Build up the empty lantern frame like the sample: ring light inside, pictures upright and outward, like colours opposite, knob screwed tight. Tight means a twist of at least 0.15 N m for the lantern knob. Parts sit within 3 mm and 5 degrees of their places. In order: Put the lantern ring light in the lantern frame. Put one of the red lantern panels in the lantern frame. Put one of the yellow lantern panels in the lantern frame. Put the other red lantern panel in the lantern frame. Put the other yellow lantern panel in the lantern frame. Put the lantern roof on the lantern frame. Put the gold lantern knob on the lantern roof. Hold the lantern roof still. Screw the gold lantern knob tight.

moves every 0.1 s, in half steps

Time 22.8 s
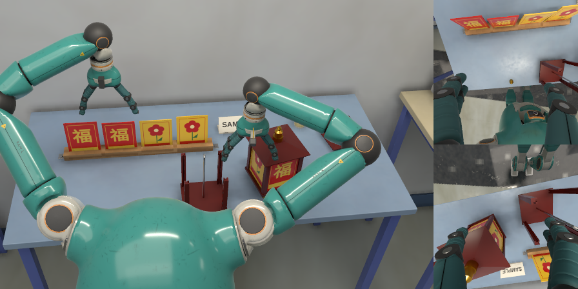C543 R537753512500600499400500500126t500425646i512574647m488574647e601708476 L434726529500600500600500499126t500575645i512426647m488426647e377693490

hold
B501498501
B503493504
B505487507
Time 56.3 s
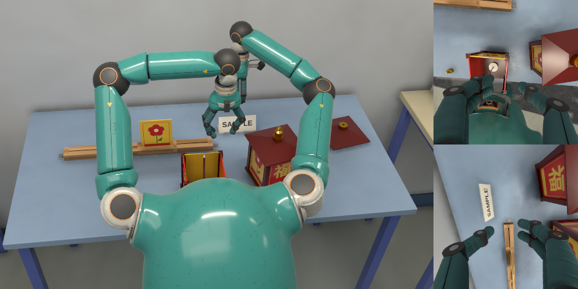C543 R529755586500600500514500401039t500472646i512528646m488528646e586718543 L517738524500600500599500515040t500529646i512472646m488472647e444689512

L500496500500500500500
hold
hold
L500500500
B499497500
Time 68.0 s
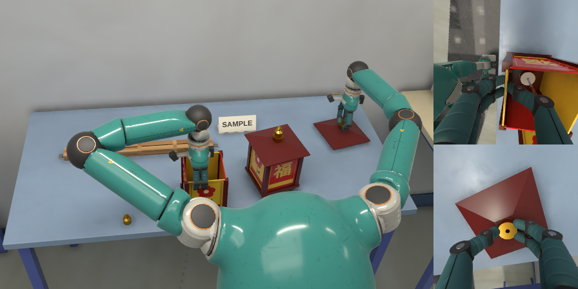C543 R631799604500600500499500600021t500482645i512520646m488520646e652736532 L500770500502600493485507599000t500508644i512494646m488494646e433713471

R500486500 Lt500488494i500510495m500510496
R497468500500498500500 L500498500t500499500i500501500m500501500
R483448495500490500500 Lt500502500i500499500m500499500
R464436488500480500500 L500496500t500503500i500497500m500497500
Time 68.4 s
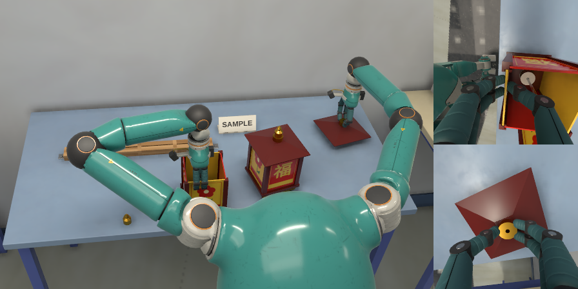C543 R630793604500600500496500600021t500482645i512520646m488520646e651734532 L500770500502600493485508599000t500510645i512493647m488493647e433713471

R441426478500464500500t500520491i500484494m500483494e490460498 L500484500t500503499i500497499m500497499e501500502
R422422473500452500500t500523489i500482493m500481493e482456499 L499470498t500508500i500490500m500491500e505490496
R411420469500446500500t500525488i500480492m500479492 L493460498500498500500t500516500i500483500m500484500
R407422467499444498500 L483454495500494500500t500515500i500482500m500483500
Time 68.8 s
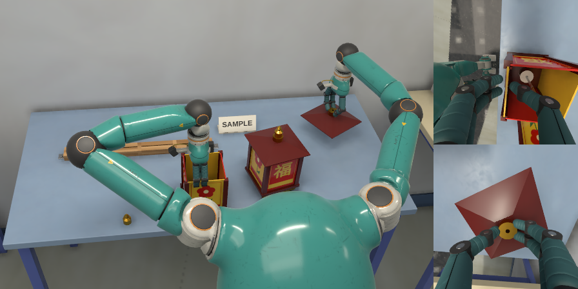C543 R614776598500600500464500593020t500482645i512520646m488520646e648725532 L500764500502600493485507599017t500518645i512484647m488485646e433711470

R407424467499442498500 L464460490501484502500t500511500i500488500
R405426468498442501500 L443474487503476500500
R404426467498442501500e447464504 L424502482503470500500
R404428464500442500500e443460502 L410530480501466502500i500499500
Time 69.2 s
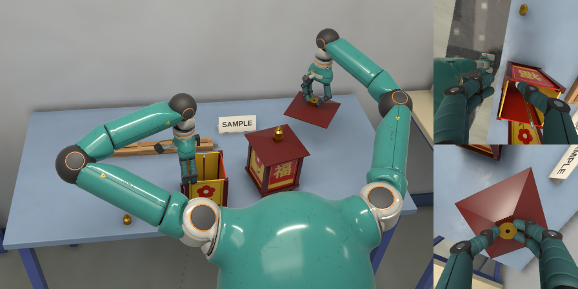C543 R594760591500600500428500570020t500483645i512520646m488520646e638718533 L489759497503600495469506595039t500529645i512473647m488473646e428714457

R401436459500440500500 L403552485503460503500
R398446456500438500500 L403566491503454503500
R396460450500438500500 L404574495504452505500
R394472444498438501500 L403576498504452505500
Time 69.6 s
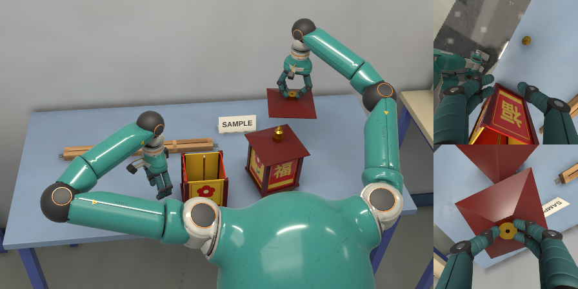C543 R572749581500600500405500531020t500483645i512520646m488520646e625712533 L468772494502600497440504580040t500529645i512472647m488472646e424723436

R392478443498436501500e433484497 L406574498504454505500e503524431
R391482441500436500500e430482492 L411570497504456505500e505518445
R393484437500436500500e430476487 L428560499503464503500e505510462
R398484433500436500500e429476482 L446550500503472503500e504504479
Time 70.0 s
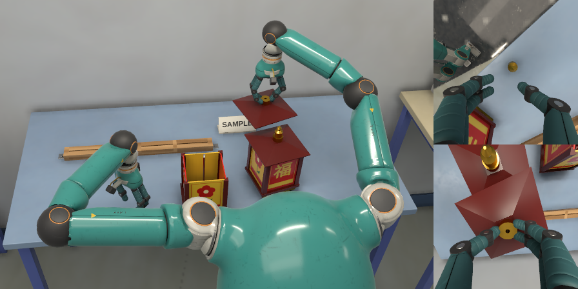C543 R549744568500600500401500483020t500483645i512520646m488520646e611708532 L449787493501600499418501557040t500529645i512472647m488472646e425727424

R404484426500438500500e437484482 L469540499503484503500
R409484416498438501500e439486482 L487530500501494502500
R417484410498438501500 L497518500
R422484406500440500500
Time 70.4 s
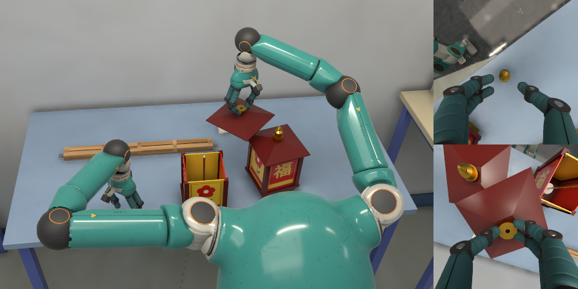C543 R530741550500600500420500440020t500483645i512520646m488520646e597705528 L445794493500600500414500551040t500529645i512472647m488472646e425727423

R427486402500442500500
R427486400498442501500
R428492401498442501500e442490467
R432496406500446500500
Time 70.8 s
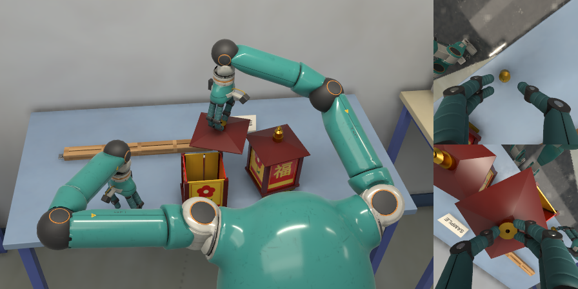C543 R514739529500600500453500412020t500483645i512520646m488520646e585703522 L445794493500600500414500551040t500529645i512472647m488472646e425727423

R442502421500454500500
R457508440500464500500
R474516464498478501500
R487520484498490501500
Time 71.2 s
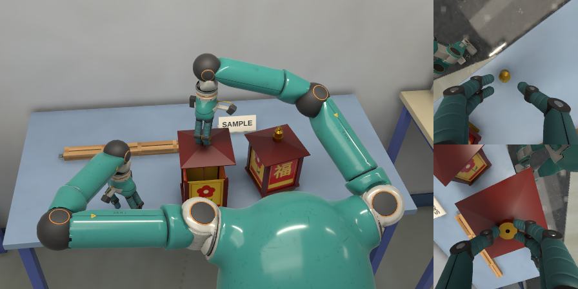C543 R504740515501600500479500402020t500483645i512520646m488520646e576704517 L445794493500600500414500551040t500529645i512472647m488472646e425727423

R496516495
hold
hold
hold
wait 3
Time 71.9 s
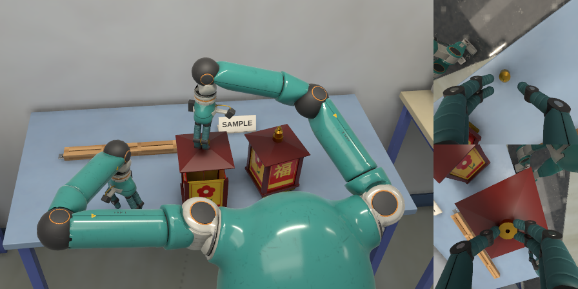C543 R504742515500600499480500402020t500483645i512520646m488520646e575705517 L445794493500600500414500551040t500529645i512472647m488472646e425727423

R501504502498500501500 L500510500t500496500i500505500m500504500
R503510503497502503500 L500522500
R503514503 L500534500i500505500m500504500
R501516502 L500538500t500496500i500505500m500504500
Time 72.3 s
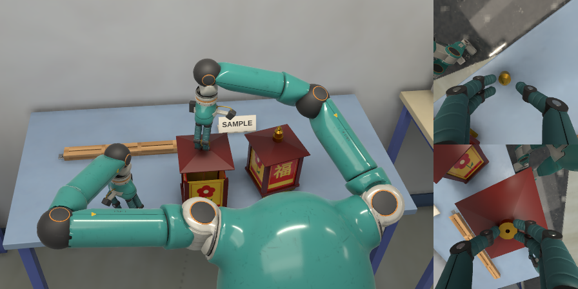C543 R504744515499600498479498402020t500483645i512520646m488520646e577706519 L445798493500600500414500551032t500525645i512477647m488476646e425727423

R500518500 L502536499t500496500i500505500m500504500
R500520500 L500526500i500505500m500504500
R500528500e503508507 L500514500t500496500i500505500m500504500
R500540500e506512511 L500504500t500496500i500505500m500504500
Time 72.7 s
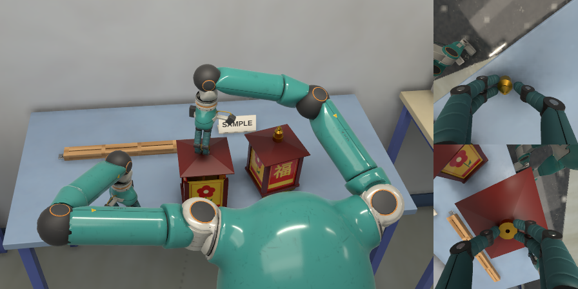C543 R504749515499600498479498402020t500483645i512520646m488520646e577708520 L445804493500600500414500551023t500521645i512482647m488480646e425726425

R500542500t500524489i500480492 Li500505500m500504501
R500538500 Lt500501501i500500499m500504501
R500528500 Li500499499m500505500
R500518500 Lt500495499i500505499m500503499
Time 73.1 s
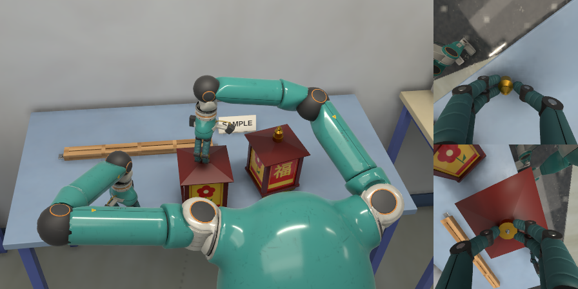C543 R504757515499600498479498402020t500483645i512520646m488520646e578712523 L445804493500600500414500551021t500521646i512483646m488484647e425726425

R500508500 Lt500485494i500512496m500509496
Lt500483493i500513496m500510496
Lt500482492i500514495m500512495
Li500515495m500513495
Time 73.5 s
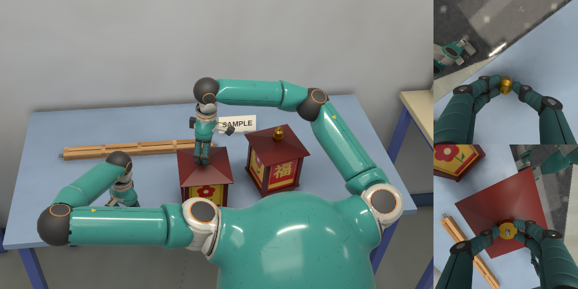C543 R504758515499600498479498402020t500483645i512520646m488520646e578713523 L445804493500600500414500551017t500518645i512485646m488485646e425726425

Lt500483493i500515494
hold
Rt500518492i500484494m500484494
Rt500506498i500494499m500494499
Rt500499500i500501500m500501500 L500498500
R500498500t500498500i500502500m500502500 L500484500
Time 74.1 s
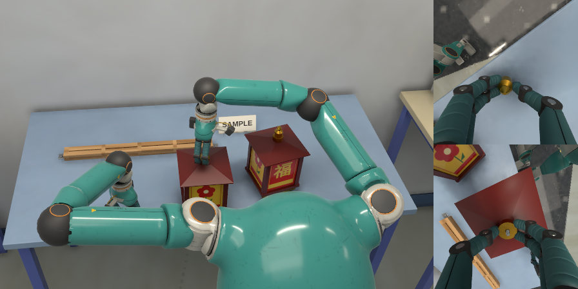C543 R504758515499600498479498402024t500481645i512521646m488521647e578713523 L445804493500600500414500551016t500518645i512485646m488485646e425726425

R501496502t500497500i500503500m500503500 L503466500
R500484500t500496500i500504500m500504500 L516448507500494500500
R500468500t500486500i500513500m500513500 L531434513500490500500
R503452500501500502500 L550418521500486500500
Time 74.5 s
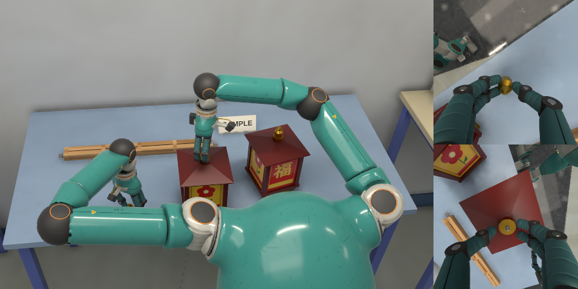C543 R504754515499600498479498402040t500472646i512529647m488529647e578711522 L449791495499600500411499546016t500518645i512485646m488485646e425726425

R508444501501498507500t500491500i500507500m500507500 L566406524500480500500t500482492i500516493
R525464503502496522500e557482523 L574400528500478500500t500479490i500518492m500515493
R543492506503494536500t500499500m500499500e605504551 L575402529499478498500t500477489i500520491m500517492
R560510508503492549500e641528564 L572410529499480498500t500476488i500521491m500518492
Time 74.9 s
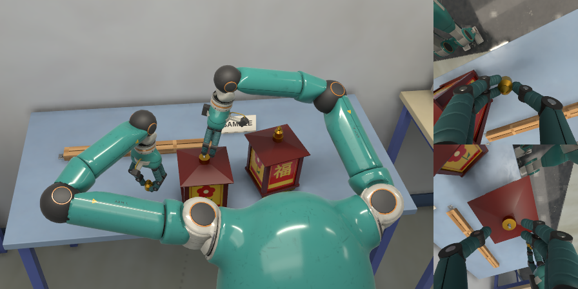C543 R510748516480598500483496402050t500466645i512534647m488533647e590708527 L465770501500600501405499532016t500518645i512485646m488486646e424723438

R569514509501490556500 L565420527497480500500
R574514509499488562500 L567424526500480500500
R582518509495486571500 L582424529500478500500e529454590
R586522508495486571500 L596428533499478498500t500481492i500517493m500513495e542444597
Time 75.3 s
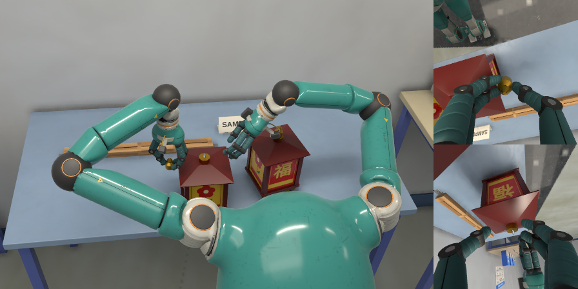C543 R526751518436577494495489401050t500466645i512534647m488533647e627725537 L481754507499600500401499517016t500518644i512485646m488486646e427715456

R580522507495488563500 L603436535500478500500t500484494i500515494m500511496
R561516505495490551500 L596452530500478500500
R537510504495494535500 L580472523499482498500t500483493
R518506503496496521500 L556494519499488498500
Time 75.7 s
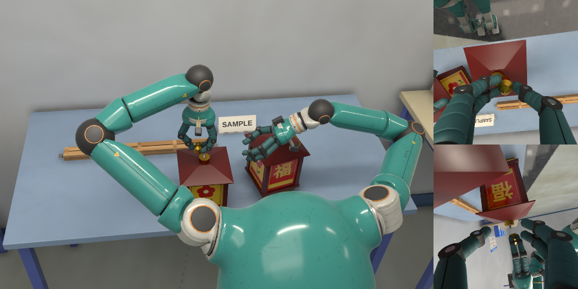C543 R537753519415551488505485401050t500466645i512533647m488533647e656745530 L500745514499600500400499503016t500518645i512485646m488485646e438705475

L530514512502494499500
R500502500 L511520504
L502512499
hold
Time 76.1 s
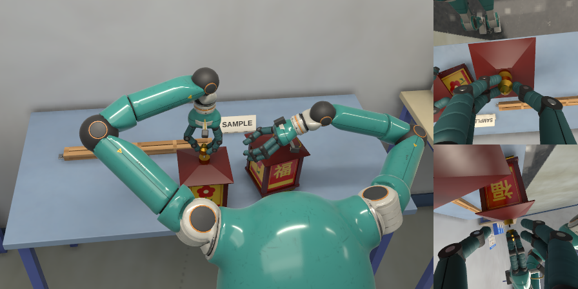C543 R537753519414549487506485401050t500466645i512533647m488533647e658747529 L503748515500600501400500501016t500518645i512485646m488485646e440705478

hold
hold
L500500500
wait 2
R489504499 L501502502496500498500t500484494m500510496
R472508497 L501504502493500498500t500486495i500513495m500509497
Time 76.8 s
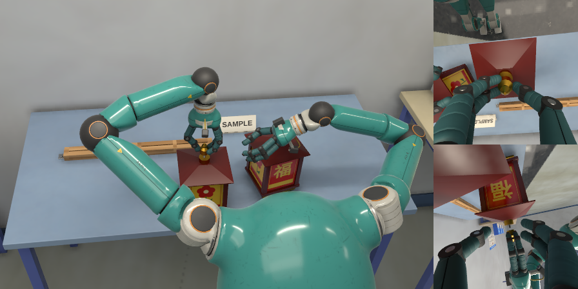C543 R535753518414550487506485401050t500466645i512533647m488533647e657748530 L503748515501600499400501501016t500519645i512485646m488485646e440705478

R448512493 L500508503493498498500t500487495i500512495m500508497
R431516491e433502531 L501510502495498497500t500488496i500511496m500507498
R433516490e434500527 L500510500t500489496m500506498
R443514492500500500500e442502521 L500510500
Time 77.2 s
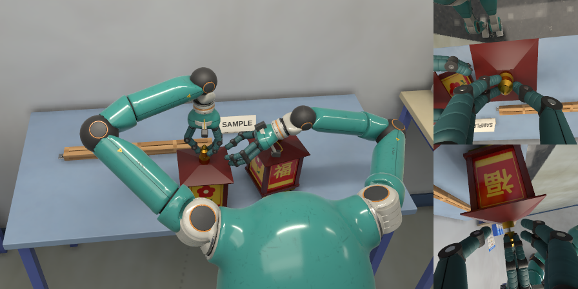C543 R522757516414550487506485401050t500466645i512533647m488533647e645748535 L503750515502600496400502500017t500519645i512485646m488485646e440706479

R458516493e457506514 L500510500i500510496
R471518495 L500510500500502500500t500490496m500505498
R483516498 L500506500500512500500
R494516499 L500502500500526500500e503496500
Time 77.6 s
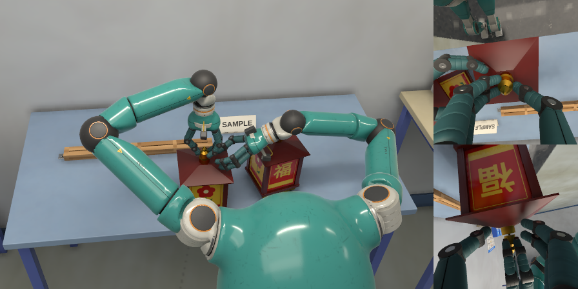C543 R516760515414550487506485401050t500466645i512533647m488533647e638750538 L503751515502600496400502506017t500519645i512485646m488485646e440707479

R500514500 L501500502500546500500
R500514500 L501500502500564500500m500506498
R500516500 L500502500500586500500t500490497m500505499
Ri500499500 L500502500500604500500
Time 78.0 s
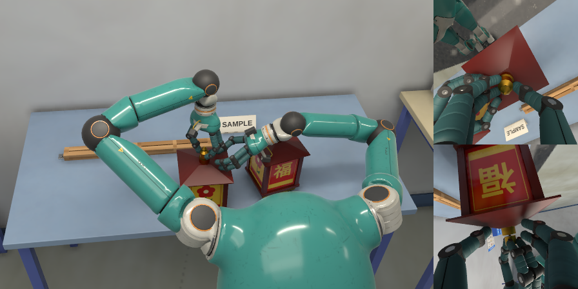C543 R517760515413548487507485401050t500467645i512534646m488533647e638751537 L503751515499600495418502557017t500519645i512485646m488485646e441707481

L500502500500612500500e504510515
L501502502500614500500t500489496i500511496m500506498
Rt500498501 L500502500500614500500t500487495i500512495m500507497
L500502500500614500500t500486495i500513495m500508497e502508509
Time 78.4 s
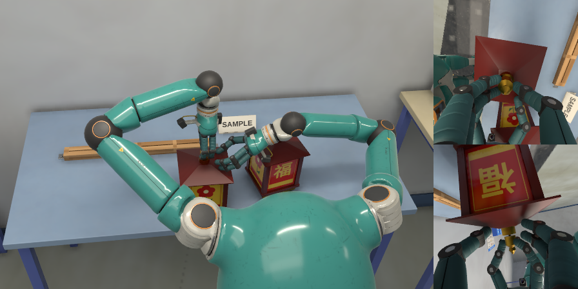C543 R517760515413548487507485401050t500467645i512534646m488533647e638751537 L503751515496600497487502599017t500519645i512485646m488486646e441710484

Ri500498501 L500502500500614500500
L500500500500614500500
L500500500500614500500
L500502500500614500500e498512504
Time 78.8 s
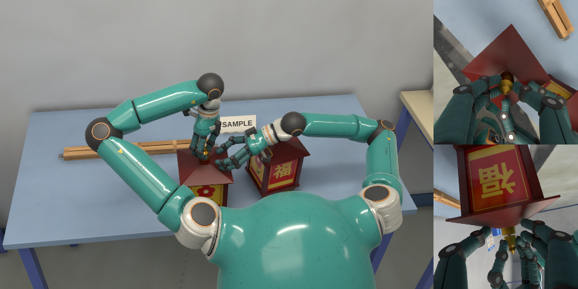C543 R517760515413548487507485401050t500466646i512533647m488533647e638751537 L503751515495600501566503575017t500519645i512485646m488485646e441713486

Rt500498500 L500502500500614500500
L498500501500614500500
L500500503500614500500
L500502503500614500500e494518502
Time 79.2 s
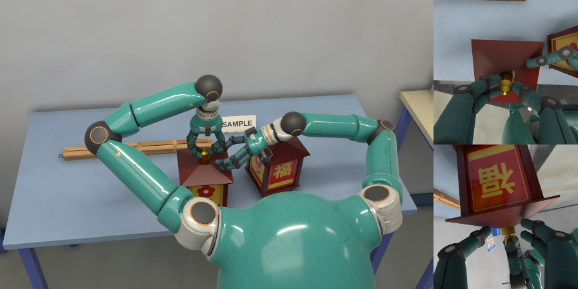C543 R517760515414548487507485401050t500466645i512533647m488533647e638751537 L503752515497600504600503501017t500518645i512485646m488485646e440717487

L498502501500614500500
L500500503500614500500
Ri500499500 L500500503500614500500e495518504
L500502503500614500500e495502494
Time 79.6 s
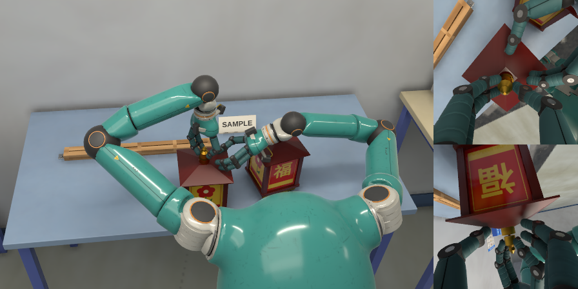C543 R517760515414548487507485401050t500466645i512533647m488533647e638751537 L503752515501600505567503426017t500518645i512485646m488485646e439721487

L500502503500614500500
L500500503500614500500e496506498
L501502504500614500500e500502500
Rt500498501 L503500503500614500500e499498498
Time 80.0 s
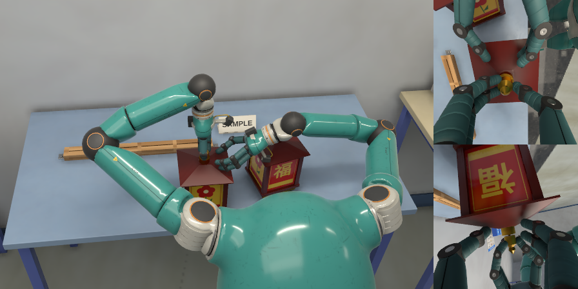C543 R517760515414548487507485401050t500466645i512533646m488533647e638751537 L503752515504600503489503401017t500519645i512485646m488485646e438721486

L501500502500614500500e503496500
L503502503500610500500
L503502503499592498500e506512513
L501500502499568498500
